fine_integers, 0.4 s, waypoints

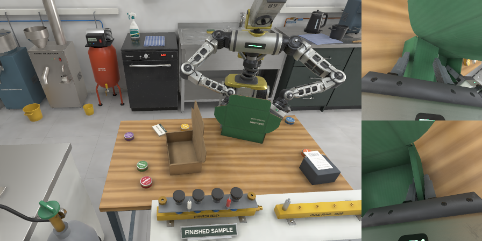R 403 -114 24, 52 -4 -85, -8 -100 -1, 13. L 422 107 91, 51 -45 -73, -8 -87 48, 56. Base. Camera 1501 -129 883, -78 -18 -61, -23 97 1
40263,-11435,2438,30047,-1225,8524,1254,42245,10745,9091,25309,773,7260,5636,0,0,0

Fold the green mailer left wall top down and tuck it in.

40390,-11515,1354,29895,-1261,8859,1254,42333,10572,6264,25286,822,7192,5626,1,2,0
